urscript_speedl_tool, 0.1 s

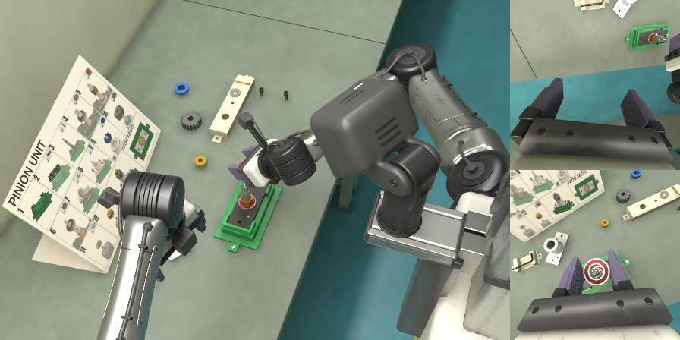R -96 1091 751, -61 66 44, 59 1 81, 41. L -189 886 453, -1 100 9, 60 -6 79, 94. Base. Camera 1285, -5 83 56, 100 6 0

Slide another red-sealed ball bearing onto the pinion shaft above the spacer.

speedl(in_tool([-0.037, -0.019, 0.028, 0.00, 0.00, 0.00]), a=5) # right
rq_move(171) # right
speedl(in_tool([0.000, 0.000, 0.000, 0.00, 0.00, 0.00]), a=5) # left
rq_move(0) # left
set_base([0.000, 0.000, 0.00])
